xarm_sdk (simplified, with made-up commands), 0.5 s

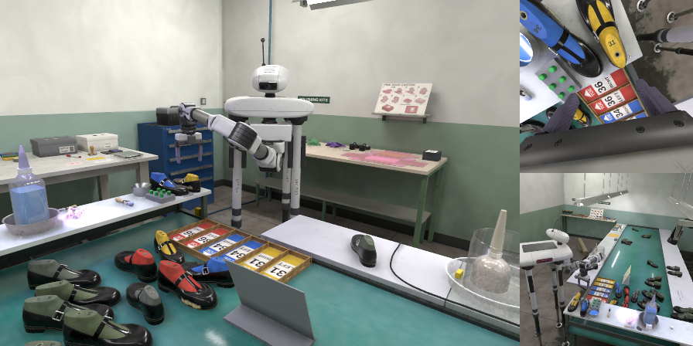R 270 -377 1017, 0 1 -100, -48 87 1, 93. Base. Camera 1774 -180 1326, -97 8 -24, 8 100 2
arm.set_servo_cartesian([270.4, -377.3, 1016.6, 179.7, 0.0, -151.0])
arm.set_gripper_position(717)
base.move(0.0, 0.0, 0.0)

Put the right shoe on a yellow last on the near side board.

arm.set_servo_cartesian([349.7, -465.9, 993.8, 180.2, -0.2, -107.2])
arm.set_gripper_position(680)
base.move(-0.1, 0.1, 0.0)
